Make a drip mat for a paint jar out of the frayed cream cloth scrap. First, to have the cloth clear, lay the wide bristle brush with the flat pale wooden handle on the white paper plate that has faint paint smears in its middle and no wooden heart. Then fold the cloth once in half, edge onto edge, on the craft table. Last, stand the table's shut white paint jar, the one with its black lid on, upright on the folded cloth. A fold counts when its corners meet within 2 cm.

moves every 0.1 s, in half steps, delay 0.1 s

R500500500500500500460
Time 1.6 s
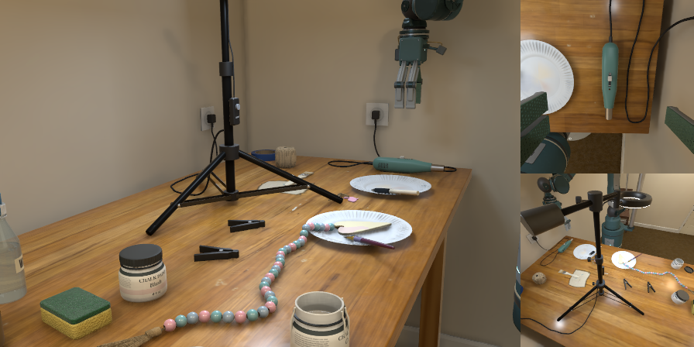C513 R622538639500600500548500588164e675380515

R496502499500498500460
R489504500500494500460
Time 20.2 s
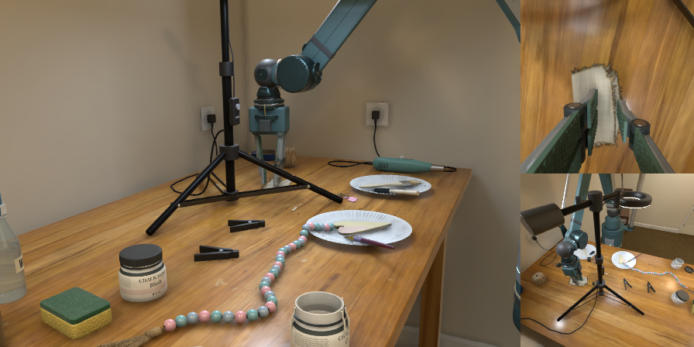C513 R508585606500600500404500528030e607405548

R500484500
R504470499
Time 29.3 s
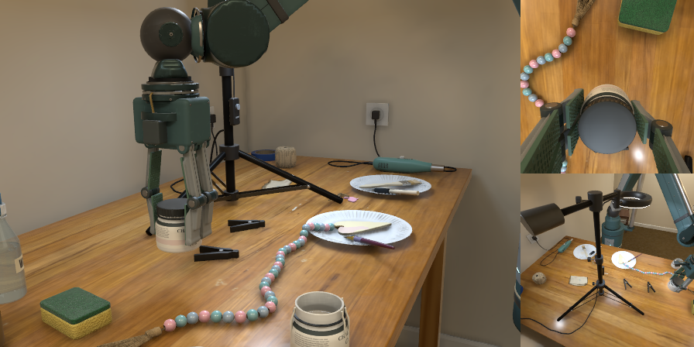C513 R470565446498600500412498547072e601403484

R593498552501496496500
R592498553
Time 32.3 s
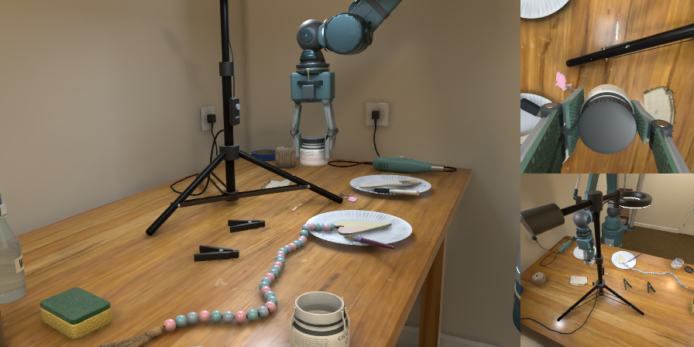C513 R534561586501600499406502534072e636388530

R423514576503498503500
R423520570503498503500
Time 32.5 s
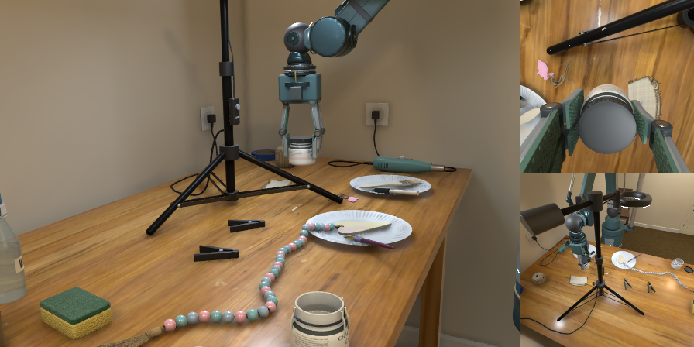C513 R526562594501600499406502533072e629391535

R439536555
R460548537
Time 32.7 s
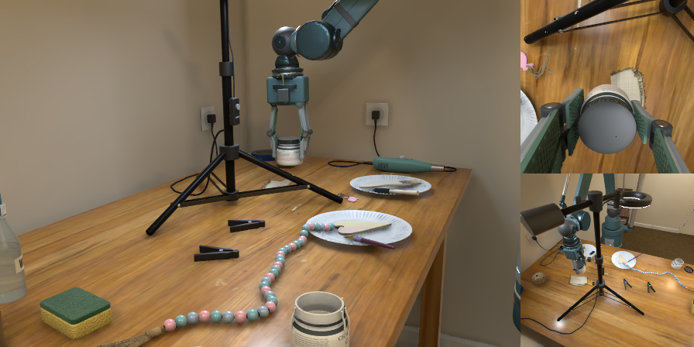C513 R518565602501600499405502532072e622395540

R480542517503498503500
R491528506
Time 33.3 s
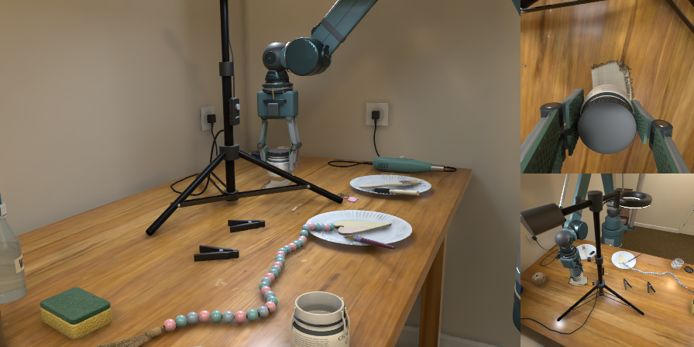C513 R514573605500600500405500531072e617398543

R500500500
R500508500
R500516500
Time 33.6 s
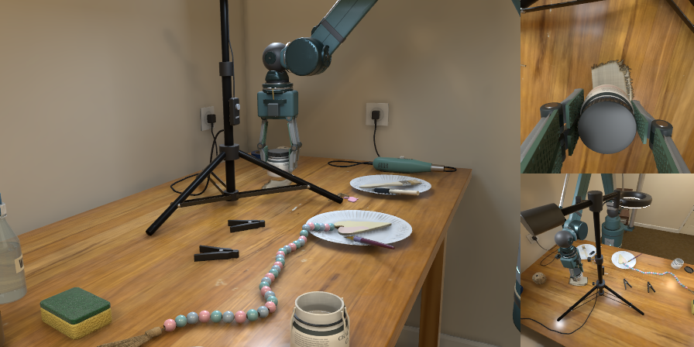C513 R514574605500600500405500531072e616399544

R500522500
R503524500
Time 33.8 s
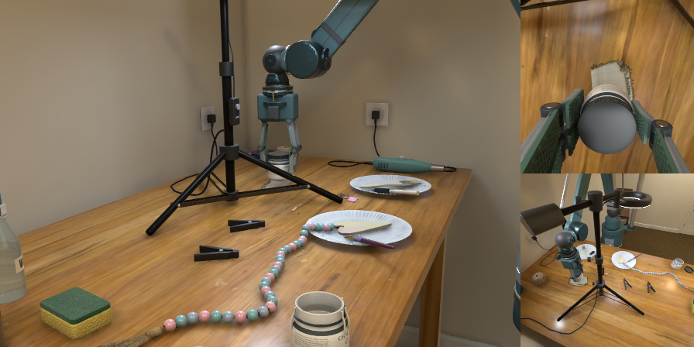C513 R514577605500600500405500531072e615400545

R501522501
R500516500
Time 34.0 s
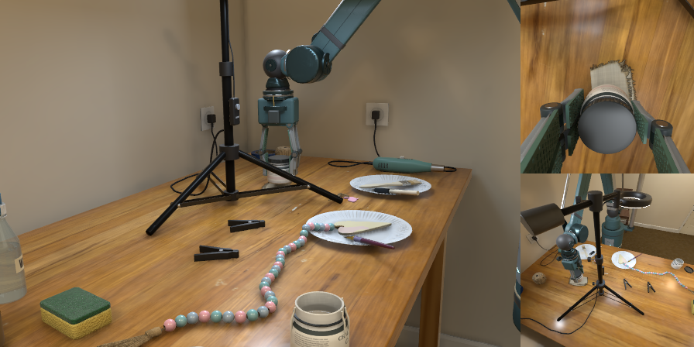C513 R515580605500600500405500531072e613401546

R500514500
R500514500500500500532
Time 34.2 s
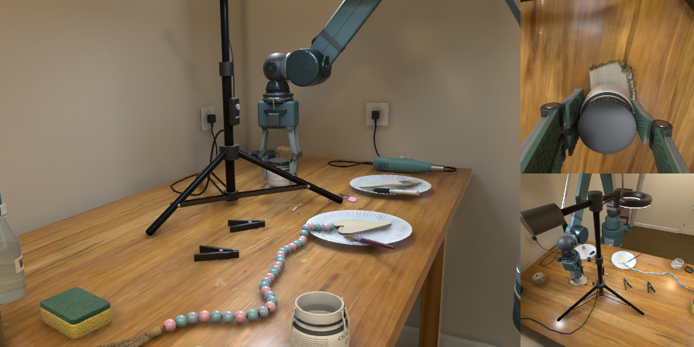C513 R515581605500600500405500531072e612402546

R500508500
hold
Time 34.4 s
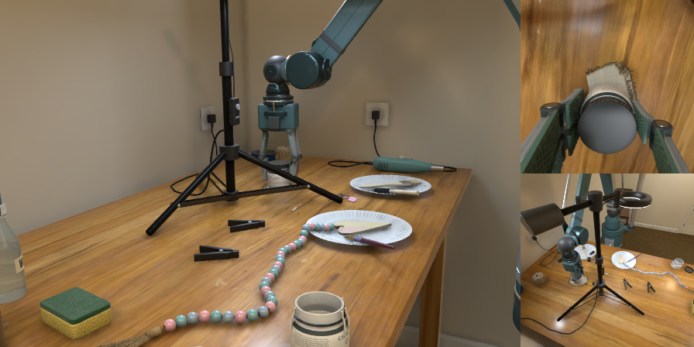C513 R515582605500600500405500531074e612402547

hold
hold
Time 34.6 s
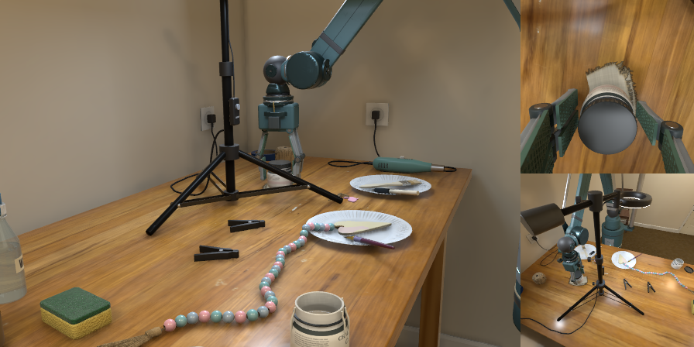C513 R515582605500600500405500531104e611402547

hold
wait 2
R500492500
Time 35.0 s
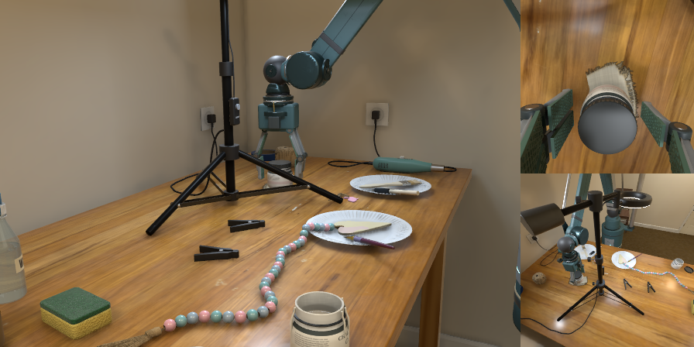C513 R515582605500600500405500531104e611402547

R500478500
R500458500
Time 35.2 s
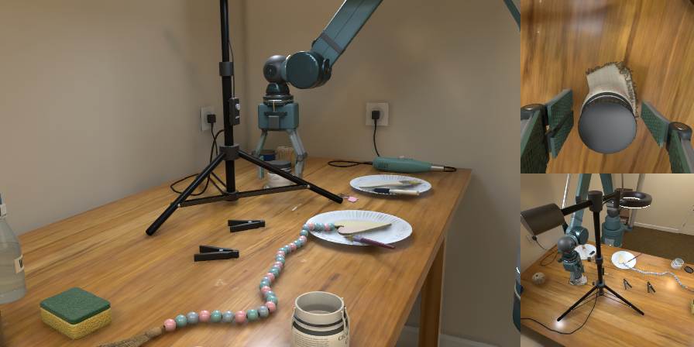C513 R515581605500600500405500531104e613401546

R500442500
R500424500
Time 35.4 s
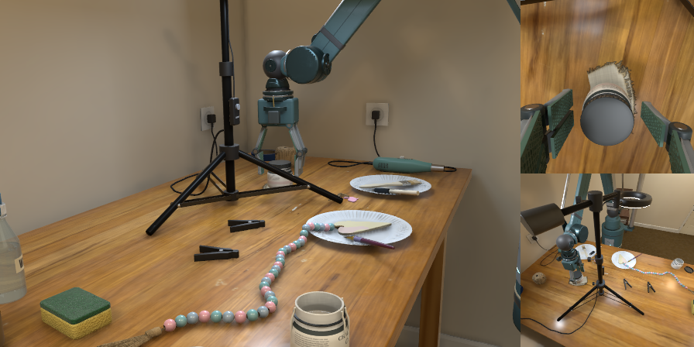C513 R515576605501600500405501531104e616399544

R499414499
R500420497
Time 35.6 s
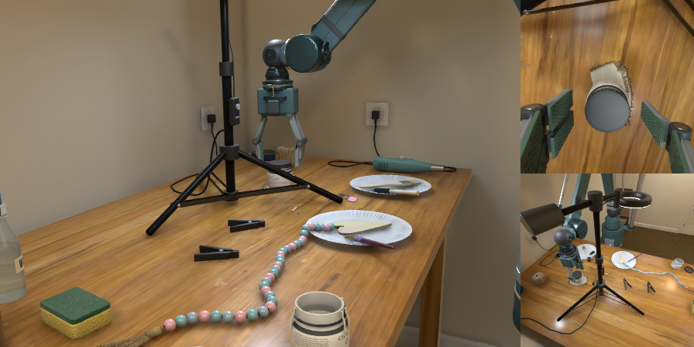C513 R514566605501600500405501531104e622395540

R500434500
R500454500
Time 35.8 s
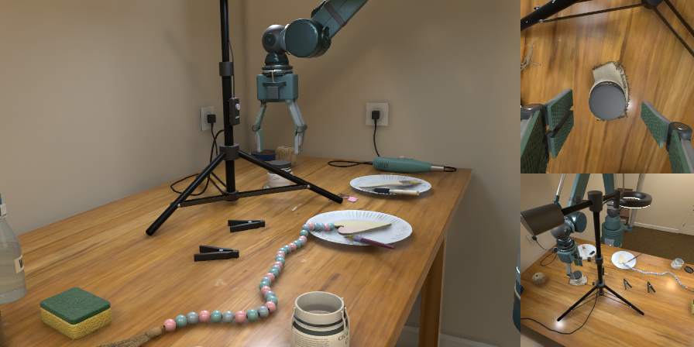C513 R514558605501600500405501532104e626393538

R500472500
hold
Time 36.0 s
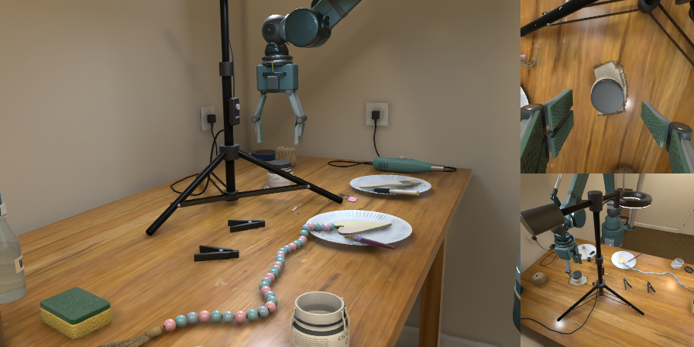C513 R514553605501600500405501531104e628392537

R500498500
hold
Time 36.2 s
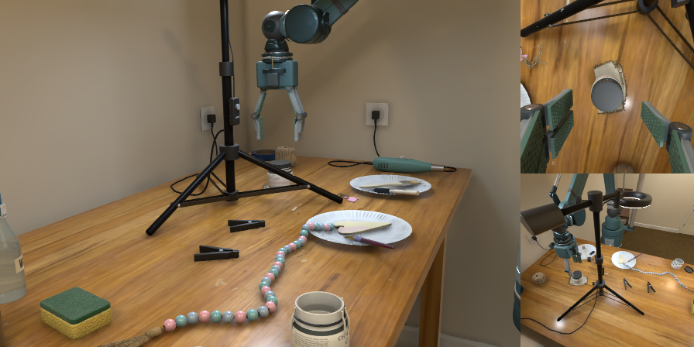C513 R514552605500600500405500531104e628392537

hold
hold
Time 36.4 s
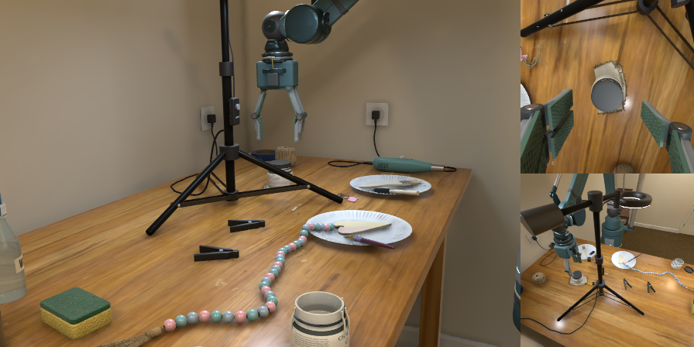C513 R514552605500600500405500531104e628392537

hold
hold
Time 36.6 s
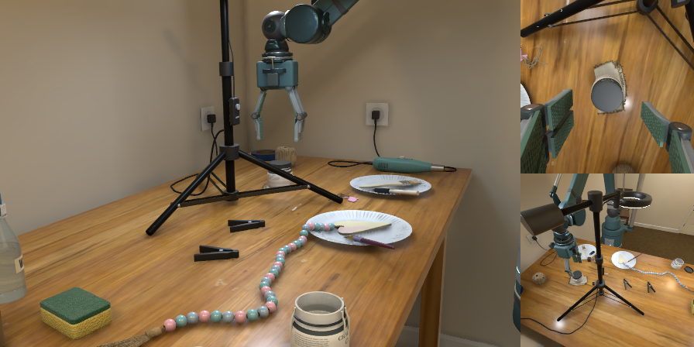C513 R514552605500600500405500531104e628392537

hold
hold
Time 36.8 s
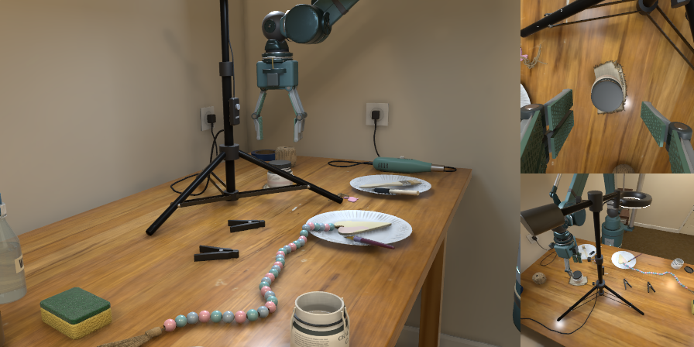C513 R514552605500600500405500531104e628392537

hold
hold
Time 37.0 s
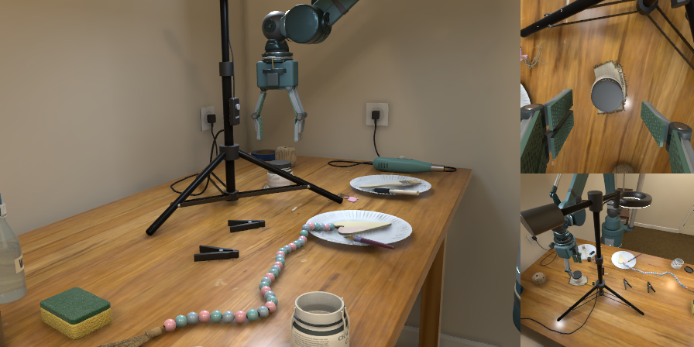C513 R514552605500600500405500531104e628392537

done
